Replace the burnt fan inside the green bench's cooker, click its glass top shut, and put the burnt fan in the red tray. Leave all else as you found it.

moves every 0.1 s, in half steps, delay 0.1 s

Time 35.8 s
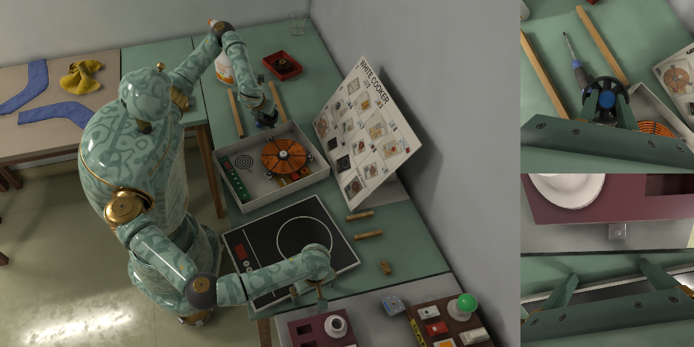C552 R525791357505600499408504460110e452734339 L491764524524585546588501453032e454704567

L441502404498492499500
L440502406500492500500
L441502404499492502500
L441504404497494501500
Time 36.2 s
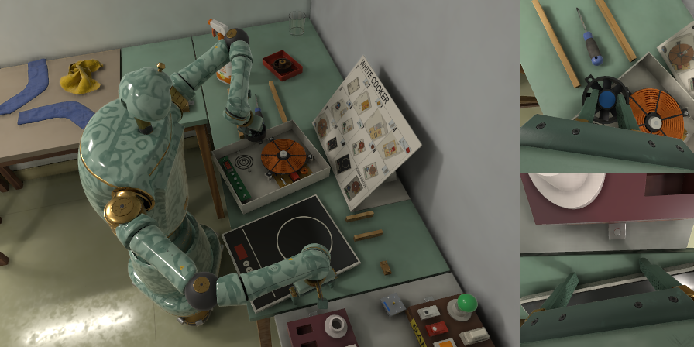C552 R525791357505600499408504460110e452734339 L479764505522585548591500458032e467701551

L448514413497496501500e545512402
L455520429
L472516457499498502500
L488508482
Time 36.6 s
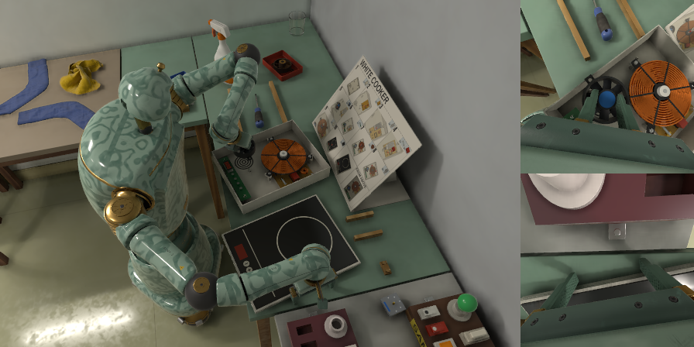C552 R525791357505600499408504460110e452734339 L470766488520585549592501460032e477703531

hold
L498500499497500501500
hold
hold
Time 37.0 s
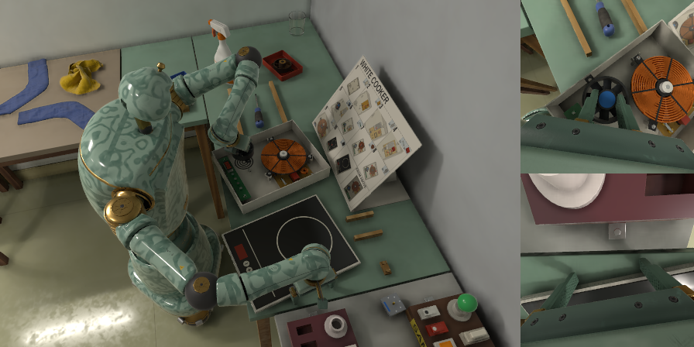C552 R525791357505600499408504460110e452734339 L469767487520586548592501461032e478705528

L497520501499500497500
L497542501497498497500
L500550500
L500542500498500499500
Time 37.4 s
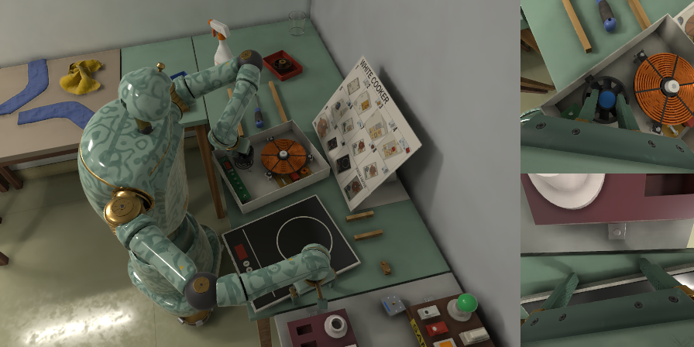C552 R525791357505600499408504460110e452734339 L469773487520586547592499462032e479708528

L498532499498500499500
L497522501
L500520500
L500518500
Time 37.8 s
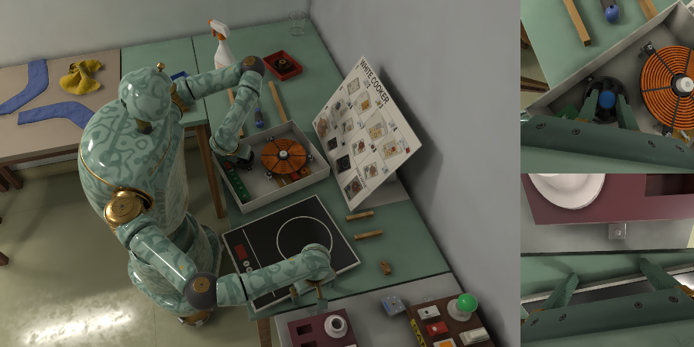C552 R525791357505600499408504460110e452734339 L469780487521586546592499462032e481714527

L498510499
hold
hold
hold
